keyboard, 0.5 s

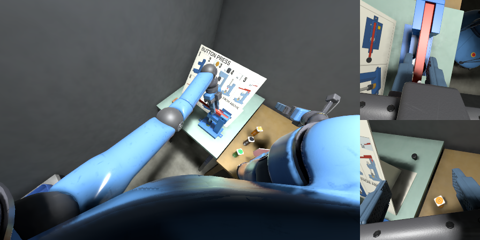R 515 468 340, 17 58 79, 96 8 -27, 94. L 206 585 424, 31 90 -32, -71 -1 -71, 24. Base. Camera 800, 0 86 51, 100 0 0

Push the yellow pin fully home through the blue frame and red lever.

L> a18 r22 w5 i1 q5 j1 z14
